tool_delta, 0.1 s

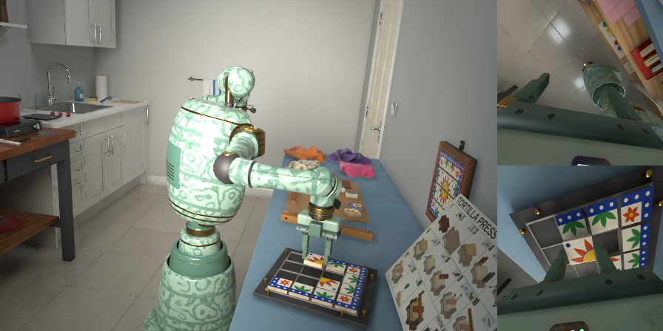R 218 513 978, 1 100 0, 90 -1 -43, 49. L -22 403 2047, 0 100 0, 44 0 -90, 110. Base. Camera 569, 2 26 96, 100 -7 0

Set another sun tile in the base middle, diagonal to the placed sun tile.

R487500504500500495490 L500500500 B500500500
